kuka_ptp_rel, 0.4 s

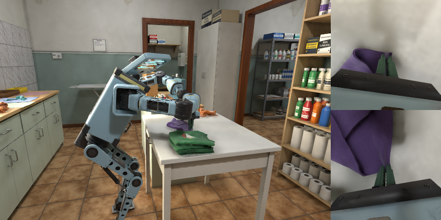R joints 116 41 -88 106 86 -90 -24, 503 -183 838, 0 0 -100, 100 -2 0, 4. L joints 140 13 -119 92 -72 66 -21, 518 43 838, 1 -1 -100, 100 -2 1, 5. Torso joints 340. Base. Camera 7 -1365 1291, 24 94 -25, 97 -25 1

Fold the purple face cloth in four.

R: PTP_REL {A1 3.80, A2 -0.60, A3 3.25, A4 -1.64, A5 4.15, A6 -4.65, A7 -1.45}
R: GRIP(0.0)
L: PTP_REL {A1 3.50, A2 0.93, A3 3.37, A4 -1.18, A5 3.49, A6 5.10, A7 -2.08}
L: GRIP(6.9)
